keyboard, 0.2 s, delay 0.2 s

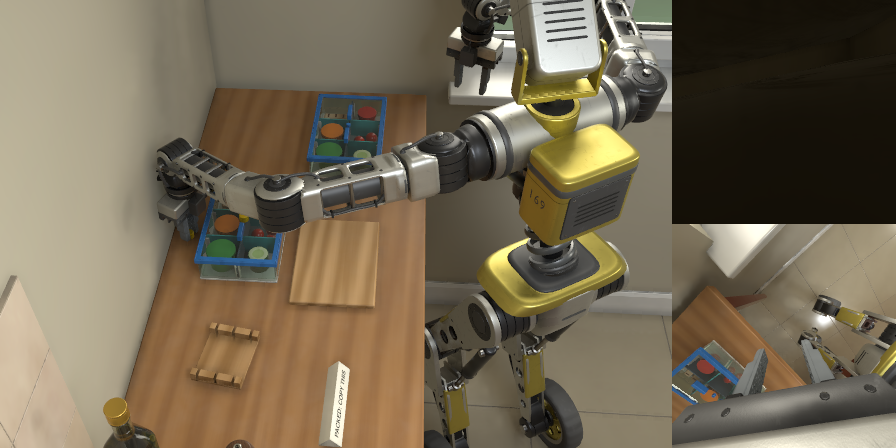R 278 1134 1519, 0 100 0, 86 0 -50, 48. L -335 1286 1227, -3 100 0, 49 1 87, 18. Base. Camera 1305, -1 72 69, 100 2 0

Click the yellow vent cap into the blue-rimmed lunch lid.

L> d12 r34 w11 e2 x11
